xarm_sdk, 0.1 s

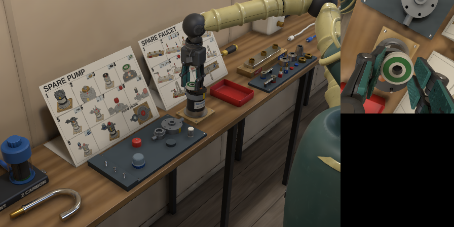R 666 -301 1018, 1 1 -100, 100 -8 1, 45. Camera 28 1120 1910, 38 -74 -55, -89 -46 0
arm.set_servo_cartesian([666.0, -301.2, 1018.0, 179.4, -0.5, 85.4])
arm.set_gripper_position(341)

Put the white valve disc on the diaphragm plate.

arm.set_servo_cartesian([659.2, -324.4, 1018.8, 179.7, 0.1, 85.4])
arm.set_gripper_position(310)
